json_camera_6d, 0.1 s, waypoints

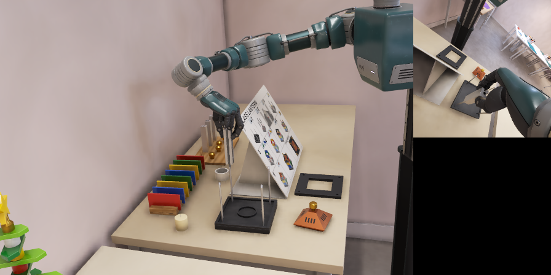R 66 -12 1303, 10 92 38, 94 4 -35, 17, tips 15 29 124, 24 61 126, 6 63 125, -10 43 56, -22 42 51. Base. Camera 714, -9 -93 -36
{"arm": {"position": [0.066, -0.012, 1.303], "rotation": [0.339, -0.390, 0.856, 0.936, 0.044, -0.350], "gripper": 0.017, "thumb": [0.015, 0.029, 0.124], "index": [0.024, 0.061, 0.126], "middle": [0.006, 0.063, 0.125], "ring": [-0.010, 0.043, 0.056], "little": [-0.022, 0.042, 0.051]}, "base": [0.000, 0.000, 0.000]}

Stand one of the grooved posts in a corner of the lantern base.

{"arm": {"position": [0.067, -0.003, 1.306], "rotation": [0.330, -0.388, 0.861, 0.939, 0.041, -0.341], "gripper": 0.004, "thumb": [0.017, 0.042, 0.121], "index": [0.022, 0.052, 0.123], "middle": [0.006, 0.058, 0.123], "ring": [-0.011, 0.043, 0.056], "little": [-0.022, 0.042, 0.051]}, "base": [0.000, 0.001, 0.000]}
